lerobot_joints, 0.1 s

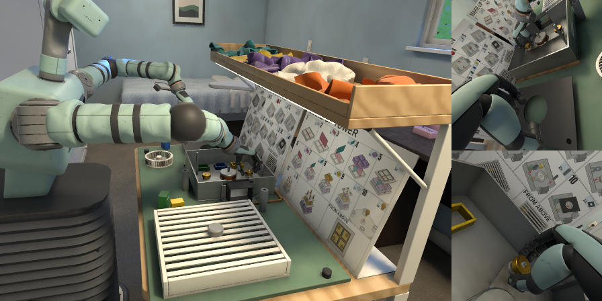R joints 102 39 -96 86 61 -66 108, 662 -41 48, 19 0 -98, 98 6 19, 29, tips 13 18 104, 18 59 106, 4 61 105. L joints 57 93 -38 114 122 -63 2, 498 284 146, 1 0 -100, -64 77 0, 19, tips 14 -17 90, 14 -61 92, 5 -36 62. Torso joints 157. Base. Camera 296 -978 521, 27 89 -37, 96 -27 4
{"right_j1.pos": 102.5, "right_j2.pos": 38.5, "right_j3.pos": -96.4, "right_j4.pos": 86.2, "right_j5.pos": 60.7, "right_j6.pos": -66.3, "right_j7.pos": 108.2, "right_grip.pos": 36, "right_thumb_x.pos": 12.8, "right_thumb_y.pos": 18.5, "right_thumb_z.pos": 104.3, "right_index_x.pos": 18.4, "right_index_y.pos": 59.4, "right_index_z.pos": 105.8, "right_middle_x.pos": 3.7, "right_middle_y.pos": 61.3, "right_middle_z.pos": 105.0, "left_j1.pos": 57.0, "left_j2.pos": 93.0, "left_j3.pos": -37.6, "left_j4.pos": 114.4, "left_j5.pos": 122.1, "left_j6.pos": -63.0, "left_j7.pos": 2.4, "left_grip.pos": 24, "left_thumb_x.pos": 13.7, "left_thumb_y.pos": -17.2, "left_thumb_z.pos": 90.3, "left_index_x.pos": 13.7, "left_index_y.pos": -61.3, "left_index_z.pos": 91.6, "left_middle_x.pos": 5.3, "left_middle_y.pos": -36.4, "left_middle_z.pos": 62.1, "t1.pos": 157.2, "forward.pos": 0.0, "left.pos": 0.0, "turn_left.pos": 0.0}

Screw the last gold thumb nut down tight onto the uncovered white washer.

{"right_j1.pos": 102.4, "right_j2.pos": 44.5, "right_j3.pos": -99.3, "right_j4.pos": 84.8, "right_j5.pos": 61.6, "right_j6.pos": -35.7, "right_j7.pos": 72.3, "right_grip.pos": 42, "right_thumb_x.pos": 12.6, "right_thumb_y.pos": 16.5, "right_thumb_z.pos": 104.2, "right_index_x.pos": 17.9, "right_index_y.pos": 63.7, "right_index_z.pos": 104.9, "right_middle_x.pos": 3.7, "right_middle_y.pos": 61.7, "right_middle_z.pos": 105.0, "left_j1.pos": 56.9, "left_j2.pos": 92.8, "left_j3.pos": -37.7, "left_j4.pos": 114.3, "left_j5.pos": 122.0, "left_j6.pos": -63.0, "left_j7.pos": 2.3, "left_grip.pos": 24, "left_thumb_x.pos": 13.8, "left_thumb_y.pos": -17.2, "left_thumb_z.pos": 90.3, "left_index_x.pos": 13.3, "left_index_y.pos": -61.3, "left_index_z.pos": 91.6, "left_middle_x.pos": 5.3, "left_middle_y.pos": -36.5, "left_middle_z.pos": 61.8, "t1.pos": 158.1, "forward.pos": 0.0, "left.pos": 0.2, "turn_left.pos": 0.0}
